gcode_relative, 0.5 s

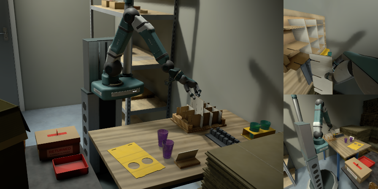R 532 271 205, 75 -17 -64, 20 98 -2, 0, tips 16 40 124, 21 53 125, 4 51 125. Base. Camera 1627 -834 760, -78 53 -34, 55 84 4

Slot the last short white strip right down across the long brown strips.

G91 G1 X-82.7 Y10.3 Z-14.4 A-0.1 B1.0 C5.9 S0.0
